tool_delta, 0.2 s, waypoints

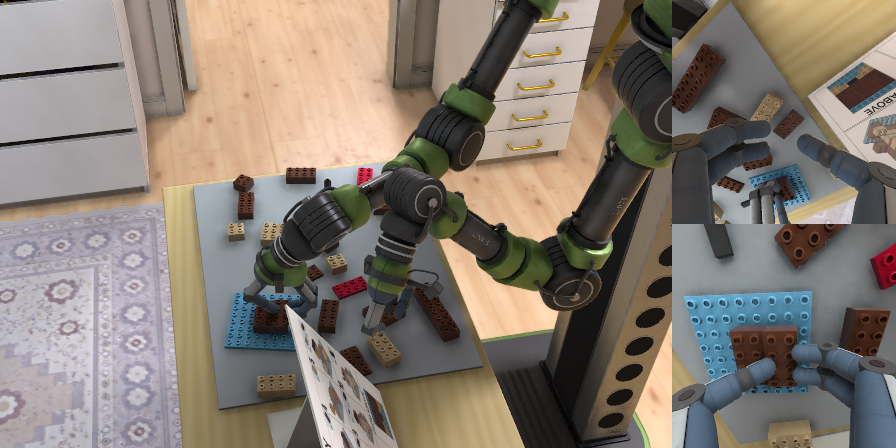R -95 1165 1011, -1 100 0, 100 1 -1, 14, tips 0 -16 129, 12 16 130, -12 15 130. L 82 1072 908, -1 100 0, -50 0 -87, 24, tips 0 21 130, 12 -20 130, -12 -20 130. Base. Camera 1200, 0 68 73, 100 0 0

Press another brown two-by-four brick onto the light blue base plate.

R501500517491501500486t500511494i500490495m500491496 L500501501500500500501t500500500i500500500m500500500 B500500500
